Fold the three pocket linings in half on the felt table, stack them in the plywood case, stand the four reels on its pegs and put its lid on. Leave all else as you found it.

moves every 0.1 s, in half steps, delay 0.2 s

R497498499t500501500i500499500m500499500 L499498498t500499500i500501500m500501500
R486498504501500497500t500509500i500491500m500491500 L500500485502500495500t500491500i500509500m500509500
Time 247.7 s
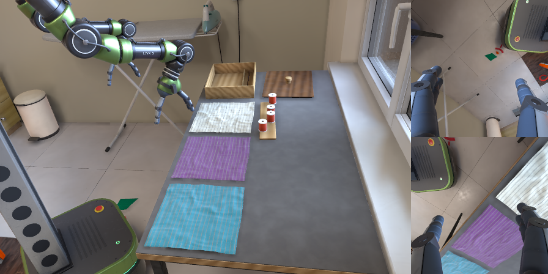C533 R455652527500600500584500554126t500425646i512574647m488574647e402563494 L386651627500600500416500445126t500575645i512426647m488426647e336565588

R470500511504500494500t500512500i500488500m500488500 L501500464508500488500t500488500i500512500m500512500
R441502524505500491500t500511500i500489500m500489500 L502502431509500485500t500489500i500511500m500511500
R411502536506500489500t500510499i500490499m500490499 L505502399509500487500t500489500i500511500m500511500
R392502547507500490500t500511500i500489500m500489500 L509502373t500489500i500511500m500511500
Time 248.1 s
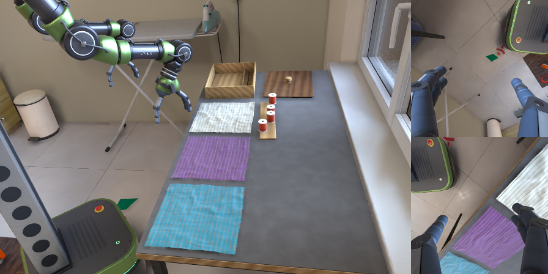C533 R452652529502600501584497554109t500436646i512562647m488562647e397565493 L387652623504600503416505445110t500564646i512437647m488437647e332567584

R381504551506500493500t500511500i500489500m500489500 L512504361t500489500i500511500m500511500
R380506554505500496500t500512500i500488500m500488500 L512506356t500489500i500511500m500511500
R380506556t500511500i500489500m500489500 L514506356t500489500i500511500m500511500
R391504551501500502500t500511500i500489500m500489500 L512506370496502502500t500489500i500511500m500511500
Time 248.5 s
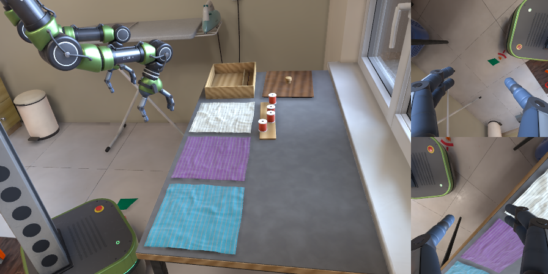C533 R434652536507600504584492554084t500449646i512550647m488550647e384570488 L390652603507600506417510446085t500552646i512449647m488449647e325570574

R409504541t500511500i500488500m500488500 L509504393t500489500i500512500m500512500
R437502526t500512500i500488500m500488500 L507502427495500502500t500489500i500512500m500512500
R465500514t500512500i500489500m500489500 L503500459496500502500t500488500i500512500m500512500
Rt500508499i500494499m500494499 Lt500495499i500503499m500503499
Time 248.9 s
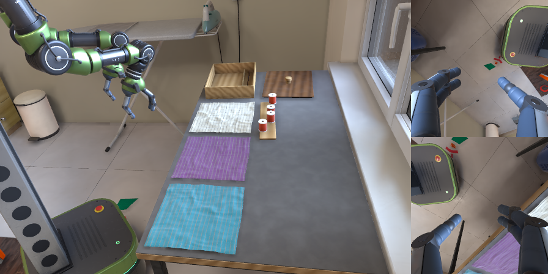C533 R419653543507600504584492554058t500462646i512537647m488537647e377571486 L392653585506600505416508446059t500539646i512463647m488463647e323571570

Rt500503500i500497500m500497500 Lt500485497i500511498m500511498
Rt500508498i500494499m500494499 Lt500495499i500504499m500504499
Rt500516495i500487497m500487497 Lt500486497i500511498m500511498
Rt500505499i500497499m500497499 Lt500504501i500499501m500499501
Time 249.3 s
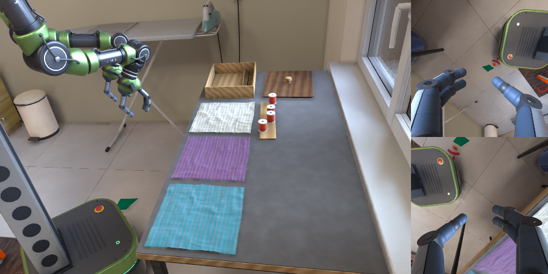C533 R417653544506600504584492554043t500470645i512530646m488530646e377571486 L392653583506600504416507446037t500526644i512472646m488472646e324571569

Rt500495502i500503501m500503501
Rt500490503
L497498499
R497498499
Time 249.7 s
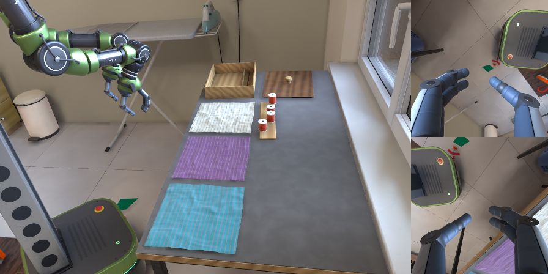C533 R417653544506600504584492554038t500472645i512528646m488528646e377571486 L392653583506600504416507446039t500529645i512472646m488472646e324571569

Li500499500m500499500
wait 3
B504502496
B514508485
L500500500 B527515471
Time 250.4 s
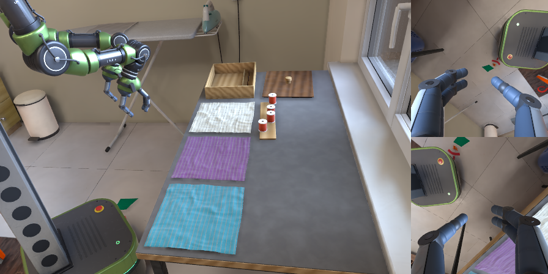C533 R417653544506600504584492554042t500470645i512529647m488529647e377571486 L392653583506600504416507446042t500530645i512471647m488471647e324571570

B539521458
B547525450
B550527447
B548526448
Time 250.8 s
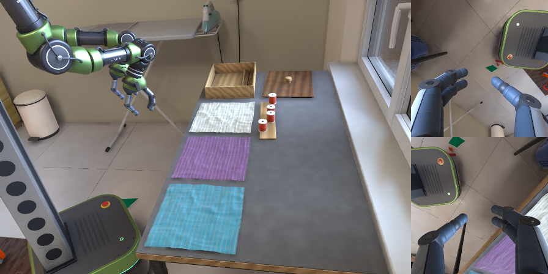C533 R426653546507600504589492546042t500470645i512529647m488529647e383571495 L405653587507600504411508454042t500530645i512471647m488471647e339571584

B542522454
R494498492500500500500 B533517464
B520510478
hold
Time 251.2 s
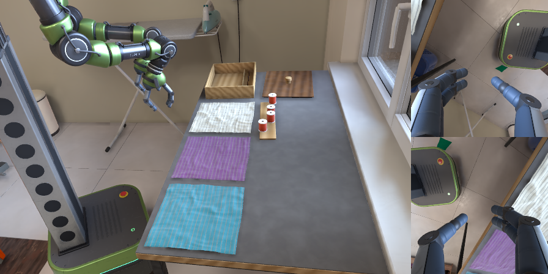C533 R443653551507600502594493533042t500470645i512529647m488529647e390571504 L429654594506600502406507468042t500530645i512471647m488471647e360571598

R494496496 B500500499
B500500499
B502501497
B503502497
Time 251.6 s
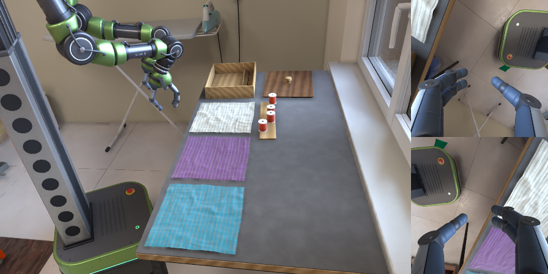C533 R445653549507600502595493530042t500470645i512529647m488529647e391571504 L432653593507600502405507470042t500530645i512471647m488471647e362571599

B504503496
B505504495
B506504494
B506503494
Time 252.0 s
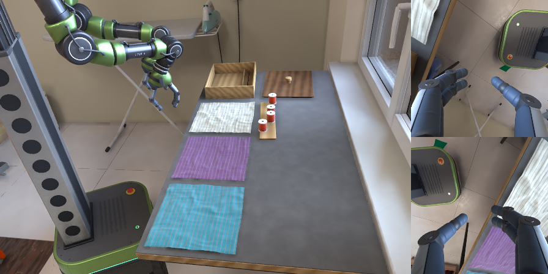C533 R447653550507600502595493529042t500470645i512529647m488529647e393571506 L434653594507600502404507471042t500530645i512471647m488471647e365571600

B507503493
B507504492
B508505491
B508505491
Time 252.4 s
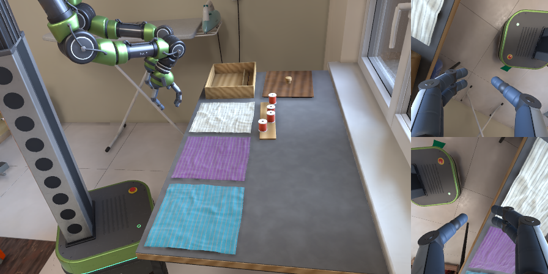C533 R449653550507600502596493527042t500470645i512529647m488529647e394571507 L437653594507600502404507473042t500530645i512471647m488471647e368571602

B508505491
B509505491
B509505490
B509505489
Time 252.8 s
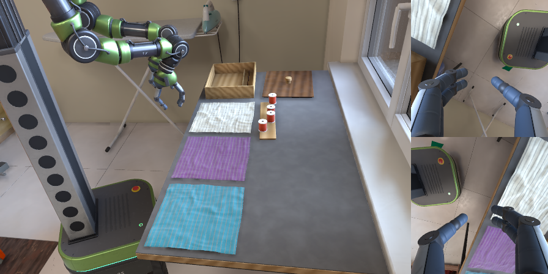C533 R452653550507600502597493524042t500470645i512529647m488529647e396571509 L441653595507600502403507476042t500530645i512471647m488471647e372571605

B509505489
B510505490
B510506490
B509506490
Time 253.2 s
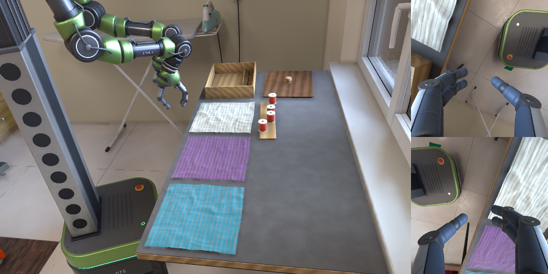C533 R455653550507600501597493521042t500470645i512529647m488529647e398571510 L446653595507600501402507479042t500530645i512471647m488471647e377571607

B509505490
B509505490
B509505490
B508505491
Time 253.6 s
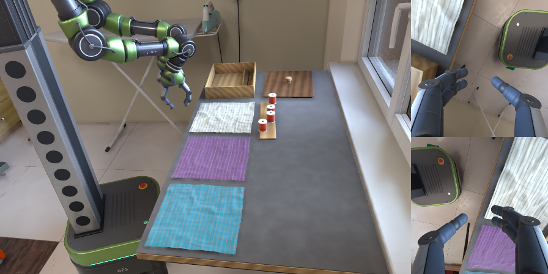C533 R459653550507600501598493518042t500470645i512529647m488529647e400571512 L451653595507600501402507482042t500530645i512471647m488471647e383571609

B508504492
B507504492
B507504492
B506504493
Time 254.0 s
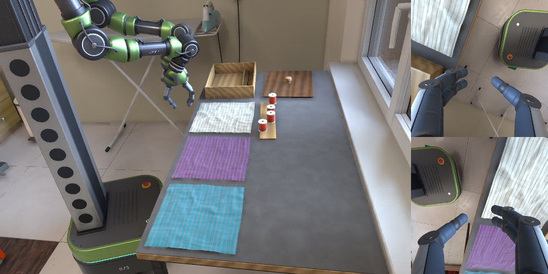C533 R462653550507600501598493516042t500470645i512529647m488529647e402571513 L455653595507600501401507484042t500530645i512471647m488471647e387571611

B506503494
B505503495
B504502496
B503502496
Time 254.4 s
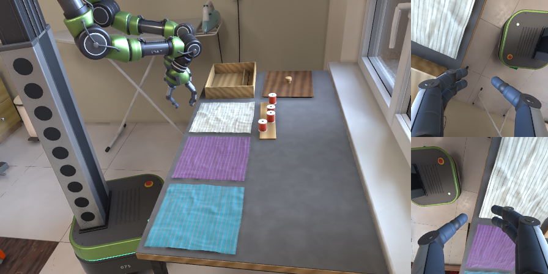C533 R464653550507600501599493514042t500470645i512529647m488529647e404571514 L458653595507600501401507486042t500530645i512471647m488471647e390571612

hold
B502501498
hold
hold
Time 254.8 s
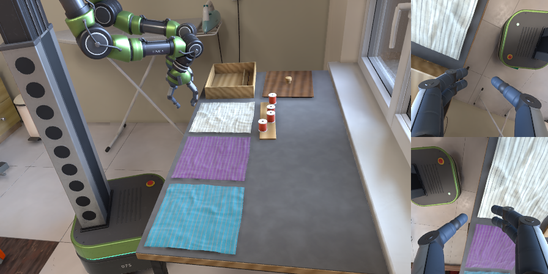C533 R465653549507600501599493513042t500470645i512529647m488529647e404571515 L459653595507600501401507487042t500530645i512471647m488471647e392571613

hold
hold
hold
hold
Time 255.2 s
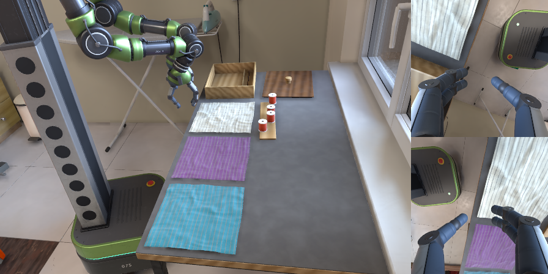C533 R465653549507600501599493513042t500470645i512529647m488529647e404571515 L459653595507600501401507488042t500530645i512471647m488471647e392571613

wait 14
B501500499
B503499498
B504499498
hold
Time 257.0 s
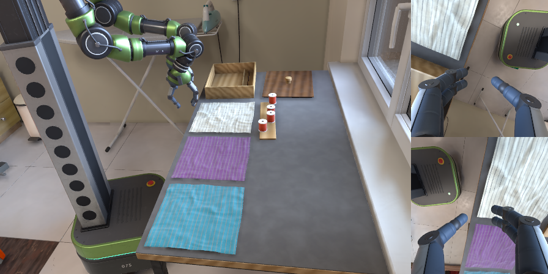C533 R465653549507600501599493512042t500470645i512529647m488529647e405571515 L460653595507600501401507488042t500530645i512471647m488471647e392571613

hold
hold
hold
hold
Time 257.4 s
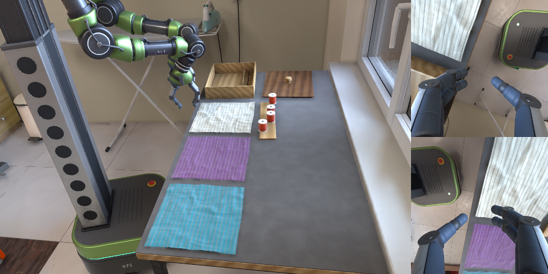C533 R466653549507600501599493512042t500470645i512529647m488529647e405571514 L461653594507600501401507488042t500530645i512471647m488471647e393571613

hold
hold
hold
hold
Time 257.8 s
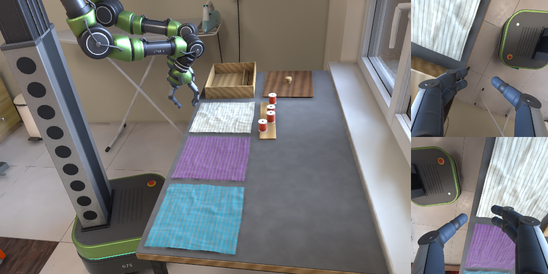C533 R466653549507600501599493512042t500470645i512529647m488529647e405571514 L461653594507600501401507488042t500530645i512471647m488471647e393571613

hold
hold
hold
hold
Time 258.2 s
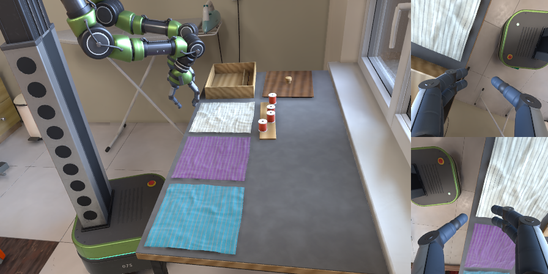C533 R466653549507600501599493512042t500470645i512529647m488529647e405571514 L461653594507600501401507488042t500530645i512471647m488471647e393571613

hold
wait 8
B501500500
B507496500
B519490500
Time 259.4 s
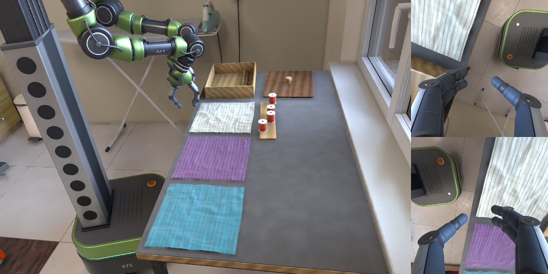C533 R466653549507600501599493512042t500470645i512529647m488529647e405571514 L461653594507600501401507488042t500530645i512471647m488471647e393571613

B533483501
B543479500
B549477499
B548476500
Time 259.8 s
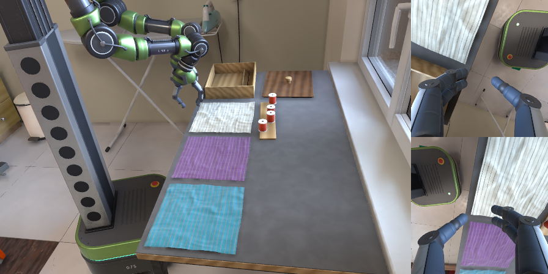C533 R475652545508600501599492513042t500470645i512529647m488529647e418571510 L470653591508600501401508488042t500530645i512471647m488471647e406571608

B542478501
B532483501
B519489501
B507497498
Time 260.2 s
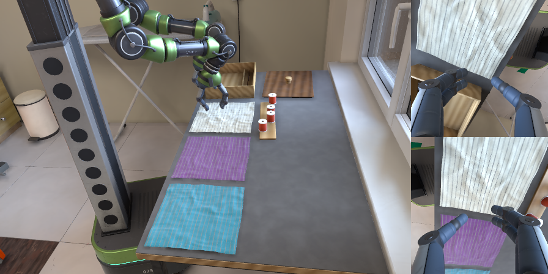C533 R498654538506600501599494512042t500470645i512529647m488529647e437571503 L493654584506600501401506488042t500530645i512471647m488471647e425571601

B501508488
B502521472
B506533455
B510542442
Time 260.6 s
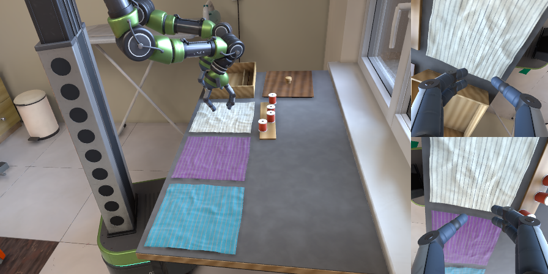C533 R499653536507600501599493510042t500470645i512529647m488529647e437571504 L495653581507600501401507490042t500530645i512471647m488471647e428571603

B512547435
B512547434
B510543439
B508536449
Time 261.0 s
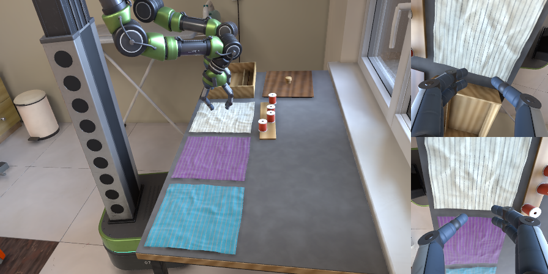C533 R499653537507600499600493493042t500470645i512529647m488529647e432571517 L503653583507600499401507507042t500530645i512471647m488471647e442571615

B505526463
B503514480
hold
hold
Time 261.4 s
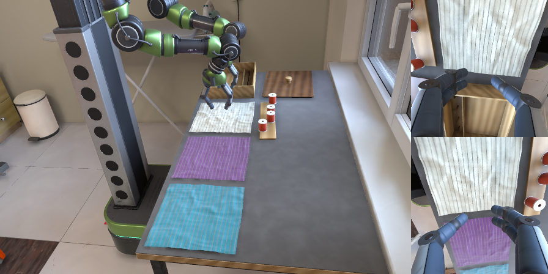C533 R498653538507600498598493479042t500470645i512529647m488529647e429571525 L508653583507600498402507521042t500530645i512471647m488471647e451571622

hold
hold
hold
hold
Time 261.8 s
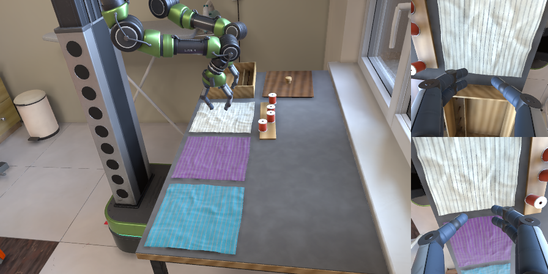C533 R498653537507600499598493479042t500470645i512529647m488529647e429571525 L508653582507600499403507521042t500530645i512471647m488471647e451571622

hold
hold
hold
hold
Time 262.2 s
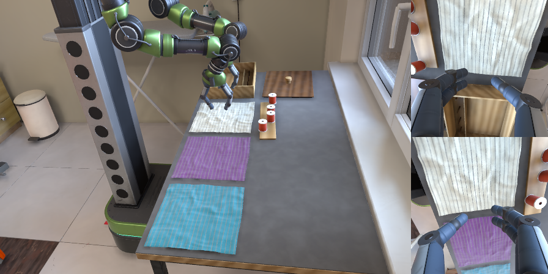C533 R498653538507600498598493479042t500470645i512529647m488529647e430571525 L508653583507600498403507521042t500530645i512471647m488471647e451571622

R498504501 L498504501
R498518501e503518501 L498518501e502518499
R498532501e502534499 L498532501e502534499
R498540501e500546500 L498542501e500546500
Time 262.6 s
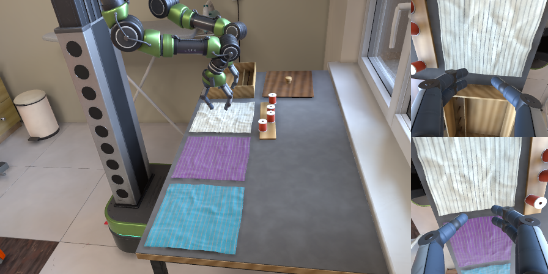C533 R498654537507600498598493479042t500470645i512529647m488529647e430572525 L508653582507600498403507521042t500530645i512471647m488471647e451571622

R498534501e500540500 L498534501e500540500
hold
hold
hold
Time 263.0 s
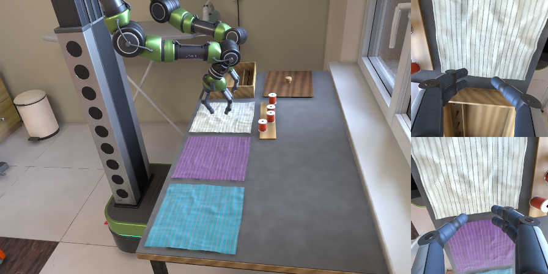C533 R498659537507600498598493479042t500470645i512529647m488529647e429578525 L508659582507600498403507521042t500530645i512471647m488471647e450578622

hold
R497526499502500504500 L496526500502500504500
R497550499501500508500 L496550500501500508500
R497570499503498512500 L494570501503498512500
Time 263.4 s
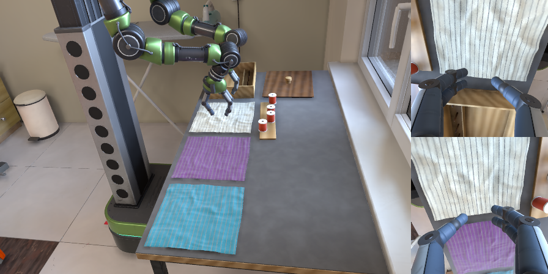C533 R498660538507600498598493479042t500470645i512529647m488529647e430578525 L508660582507600498403507521042t500530645i512471647m488471647e451578622

R497576499503498512500 L496576500503498512500
R497568499 L496570502
R496556500 L496556502
R496536500 L496536502
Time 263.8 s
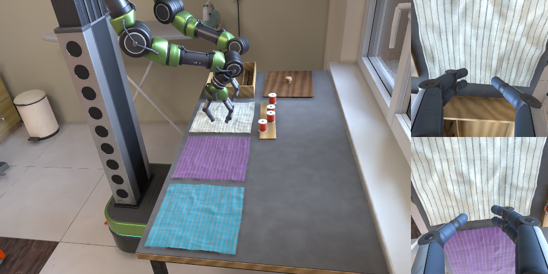C533 R498671537501600500598499480042t500470645i512529647m488529647e439576526 L508671582501600500402501521042t500530645i512471647m488471647e459576617

hold
hold
hold
hold
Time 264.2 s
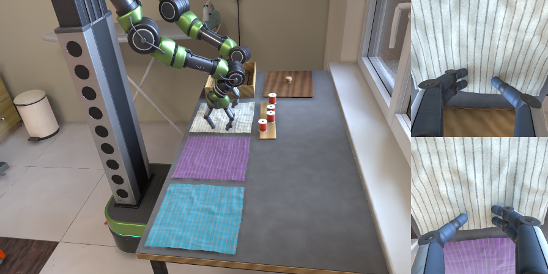C533 R498676537500600500598500480042t500470645i512529647m488529647e442575526 L508676582500600500402500520042t500530645i512471646m488471646e461575616

hold
Rt500505500i500495500m500495500 Lt500496500i500504500m500504500
R498504501
L496504502m500504500
Rt500505500i500495500m500495500 Lt500496500i500504500m500504500
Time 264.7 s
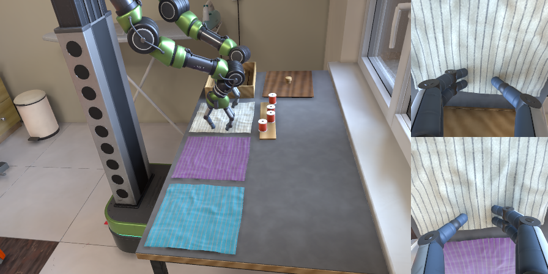C533 R498676537500600500598500480040t500471645i512528647m488528647e442575526 L508676582501600500402501520040t500529645i512472646m488472646e461575616

Rt500505500i500495500m500495500 Lt500496500i500504500m500504500
Rt500505500i500495500m500495500 Lt500496500m500504500
Rt500505500i500495500m500495500 Lt500496500i500504500m500504500
Rt500505500i500495500m500495500 Lt500496500i500504500m500505500
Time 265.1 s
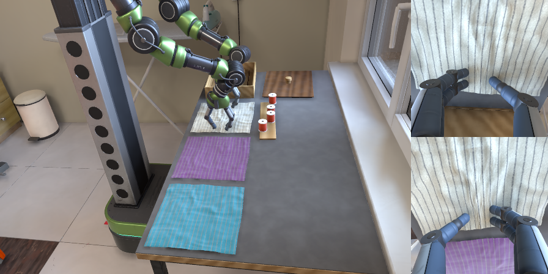C533 R498676537500600500598500480033t500475646i512525647m488524647e442575526 L508676582501600500402501520034t500525645i512474646m488474646e461575616

Rt500505500i500495500m500495500 Lt500496500i500504500
Rt500500499i500494500m500494500 Lt500496500i500499500m500499500
Ri500494500m500494500 Lt500496500i500499500m500499500
Rt500499500i500494500m500494500 Lt500496500
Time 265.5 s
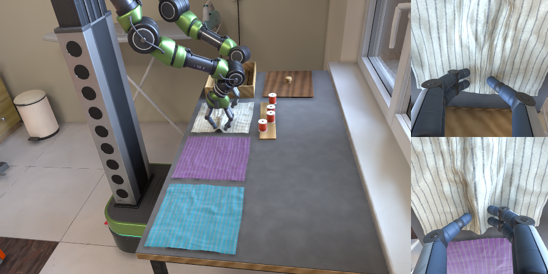C533 R498676537500600500598500480026t500478646i512521647m488520647e442575526 L508676582501600500402501520028t500521645i512476646m488476646e461575616

Ri500494500m500494500 Lt500496500
Ri500494500m500494500 Lt500495500
Ri500494499m500494499 Lt500495500
Rt500499500i500494500m500494500 Lt500495500
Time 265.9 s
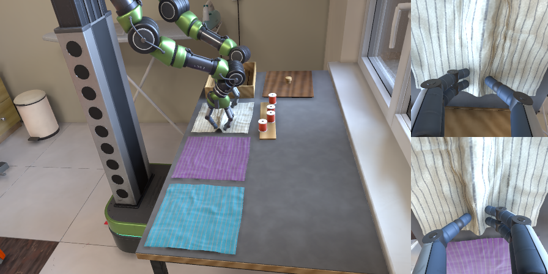C533 R499676537501600500598499480022t500477645i512517647m488516647e442575526 L508676582500600500402500521026t500517645i512474646m488474646e461575616

Ri500494500m500494500 Lt500495500
Ri500494500m500495500 Lt500495500
Ri500494499m500494499 Lt500495500
Ri500496499m500494499 Lt500495500
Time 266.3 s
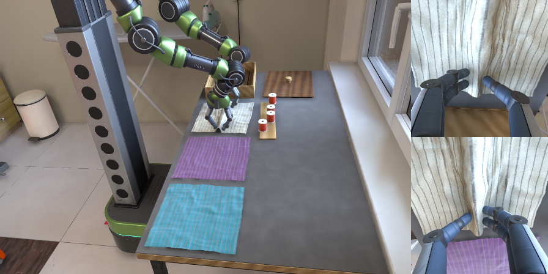C533 R499676537501600500598499480018t500477645i512512647m488511647e442575526 L507676582500600500402500521022t500513646i512474646m488474646e461575616

Ri500499500m500494500 Lt500495500
Rm500495500 Lt500495500
Rm500495500 Lt500494500
Rt500507498i500494498m500494497 Lt500494500
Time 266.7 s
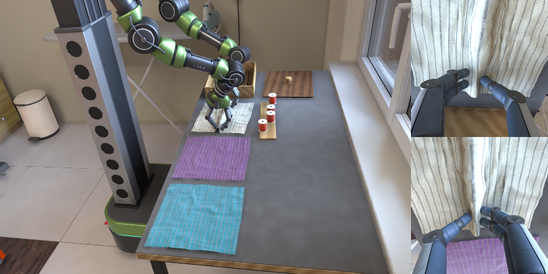C533 R499676537501600500598499480014t500477645i512509647m488506647e443575526 L507676582500600500402500521018t500509646i512474646m488474646e461575616

Rt500516495i500488495m500489494 Lt500494499
Rt500522491i500483492m500485491 Lt500495497i500504499m500504499
Rm500488494 Lt500489494i500510498m500511498
Rt500514494i500489495m500489495 Lt500483490i500516496m500516496
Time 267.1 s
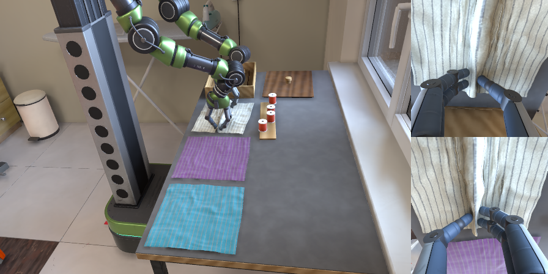C533 R498677537500600500598500480000t500485643i512503645m488499644e443575526 L507676582500600500402500521012t500503645i512475646m488474646e461575616

Lt500484491i500515496m500516496
Li500512496m500513496
Rm500488494
Ri500490495
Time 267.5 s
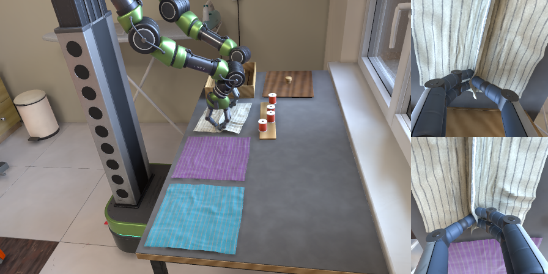C533 R498677537500600500598500480000t500486642i512501644m488499644e442575526 L508677582500600500402500521000t500495641i512481645m488481645e461575616

Lt500488493
Rt500514494
hold
R496492502 L492494501
R495478502499500498500 L482478504500500500500
R493464503 L475464507499500498500
R490456502498500496500 L470454507i500512496m500512496
